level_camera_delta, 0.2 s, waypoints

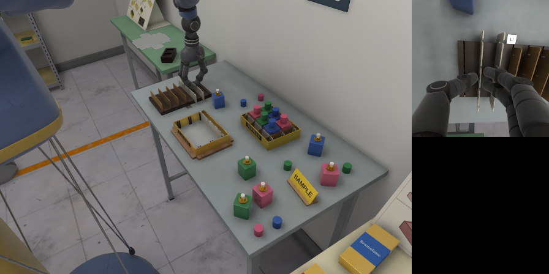R -113 690 1198, -7 100 -3, -87 -7 -49, 9, tips 0 -17 176, 15 15 178, -15 15 178. Base. Camera 748, -5 65 76, 100 8 0

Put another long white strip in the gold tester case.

R500500500500500500491t500505500i500496500m500496500 B500500500
